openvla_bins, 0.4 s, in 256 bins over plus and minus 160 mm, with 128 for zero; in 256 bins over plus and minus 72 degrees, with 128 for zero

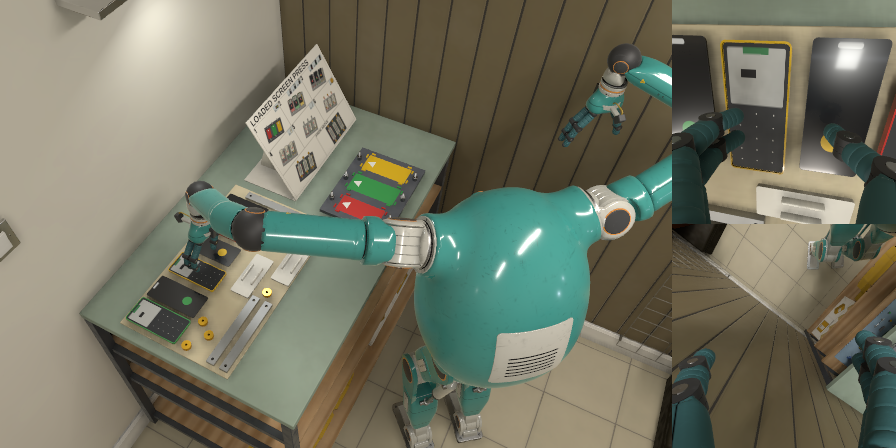R 662 -233 1595, 0 62 79, -97 18 -15, 126, tips 0 -75 146, 12 74 147, -12 74 147. L -372 89 1723, -12 69 71, 46 -60 66, 75, tips 0 47 145, 12 -45 147, -12 -45 147. Base. Camera 2262, 0 -62 -79

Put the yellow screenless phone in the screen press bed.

128 128 128 128 128 128 255 128 128 128 128 128 128 128 128 128 129 131 137 128 128 128 152 128 128 128 128 128 128 128 128 128 128 128 128
